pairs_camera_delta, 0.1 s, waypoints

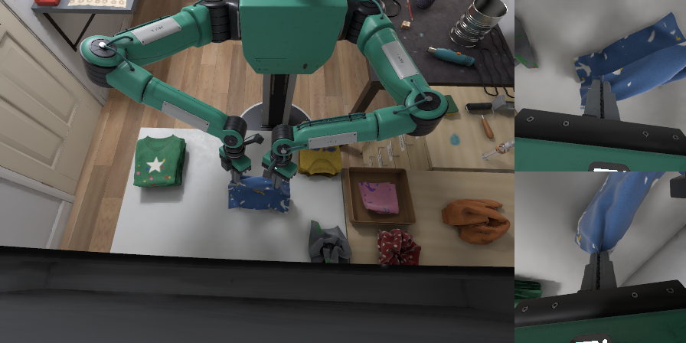R -76 23 876, -4 66 75, 67 57 -47, 3. L 69 44 887, -4 66 75, -77 -50 39, 2. Base. Camera 970, -1 -37 -93

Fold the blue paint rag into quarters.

R: position x=+2 y=-26 z=+34 rotation rx=+0.1 ry=-0.4 rz=-1.0 grip=-1 | L: position x=+2 y=-25 z=+29 rotation rx=+0.2 ry=-0.1 rz=-0.4 grip=-2 | base forward=+0 left=+1 turn_left=+0.0
